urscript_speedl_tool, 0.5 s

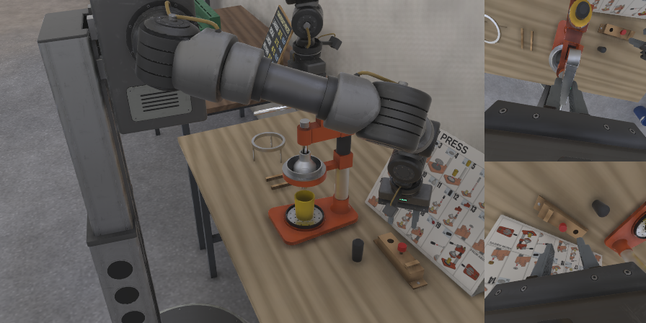R 335 815 957, 10 97 21, -92 1 39, 43. L 125 582 1154, 0 100 0, 31 0 -95, 15. Base. Camera 973, -4 54 84, 100 6 0

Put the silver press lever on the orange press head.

speedl(in_tool([0.017, -0.010, 0.055, 0.00, -0.02, 0.10]), a=5) # right
rq_move(156) # right
speedl(in_tool([0.000, 0.000, 0.000, 0.01, 0.00, 0.00]), a=5) # left
rq_move(255) # left
set_base([0.000, 0.000, 0.000])
